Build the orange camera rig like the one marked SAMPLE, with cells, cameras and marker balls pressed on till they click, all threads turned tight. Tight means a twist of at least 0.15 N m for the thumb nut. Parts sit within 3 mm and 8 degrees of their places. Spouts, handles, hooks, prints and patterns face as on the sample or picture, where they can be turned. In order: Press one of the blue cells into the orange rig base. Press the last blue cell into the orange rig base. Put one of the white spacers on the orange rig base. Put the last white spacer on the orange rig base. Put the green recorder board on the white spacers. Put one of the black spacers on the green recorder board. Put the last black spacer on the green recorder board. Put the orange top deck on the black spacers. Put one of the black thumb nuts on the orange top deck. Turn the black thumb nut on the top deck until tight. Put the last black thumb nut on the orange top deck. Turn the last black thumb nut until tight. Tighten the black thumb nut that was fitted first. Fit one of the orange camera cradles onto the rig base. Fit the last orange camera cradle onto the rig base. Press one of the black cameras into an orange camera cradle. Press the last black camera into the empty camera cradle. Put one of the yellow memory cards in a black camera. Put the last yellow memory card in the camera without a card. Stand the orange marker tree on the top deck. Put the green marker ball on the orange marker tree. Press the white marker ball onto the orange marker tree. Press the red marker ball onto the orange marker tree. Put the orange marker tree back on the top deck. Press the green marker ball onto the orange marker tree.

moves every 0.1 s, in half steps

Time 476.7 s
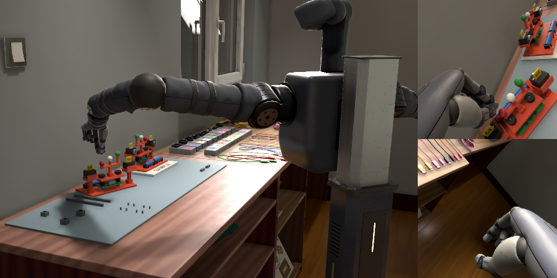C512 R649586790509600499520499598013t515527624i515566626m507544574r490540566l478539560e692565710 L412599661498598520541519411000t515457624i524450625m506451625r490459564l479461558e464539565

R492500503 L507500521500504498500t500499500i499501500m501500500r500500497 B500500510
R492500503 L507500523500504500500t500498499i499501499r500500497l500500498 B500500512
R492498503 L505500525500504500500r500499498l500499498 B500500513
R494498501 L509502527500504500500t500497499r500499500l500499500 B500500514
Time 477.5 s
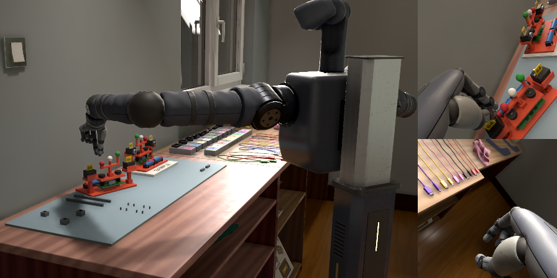C512 R631586794509600500510499599013t515527624i515566626m507544574r490540566l478539560e681565719 L411599658498598520542519411000t515460625i523452625m506451625r491459562l479460556e464550560

R494500501 L512500544500506500500 B500500519
R494500499500498500500 L512500544502506500500t500497498i500498500r499500501 B500500520
R494500499 L512500546502508500500 B500500520
R496500499 L514498550500508500500t500496498 B500500521
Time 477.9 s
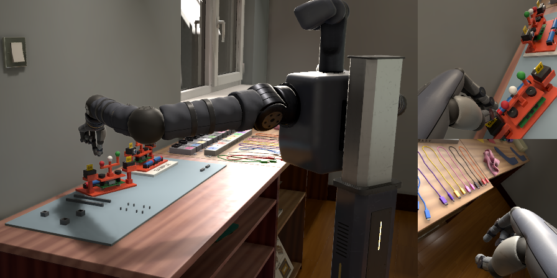C512 R620586796509600501504499600013t515527624i515566626m507544574r490540566l478539560e674565724 L411599657498598520543519412000t514460624i523452625m506451625r490460562l479460556e464560559

R496500501 L515500554500508500500r500500499e486532543 B500500522
R496500501 L515500554500508500500r500499499l500500499e489528541 B500500523
R496500501 L515500554500508502500e488530545 B500500523
R496498499500498500500 L517500557500510500500r500499499 B500500524
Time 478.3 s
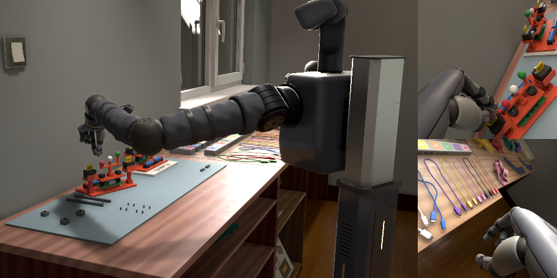C512 R607586797509600501497499600013t515527624i515566626m507544574r490540566l478539560e665565729 L411599656498598520543519412000t514460624i523452625m506451624r490459562l478460556e465567559

L517500559500510500500 B500500524
R496500499 L516500561500510500500r500500499 B500500525
L518500563500510500500 B500500525
R498500500 L516498563500508500500 B500500525
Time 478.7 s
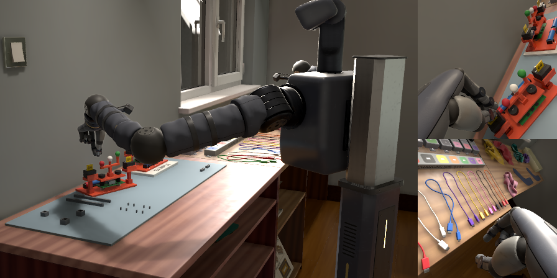C512 R593586798509600502489499599013t515527624i515566626m507544574r490540566l478539560e655566734 L410599656498598520543519412000t514460624i523452625m506451624r490459561l478460555e465572561

L518500563500508500500 B500500525
L518500563500510500500 B500500525
R498500500 L518500565502510502500 B500500526
L518500565502510500500 B500500525
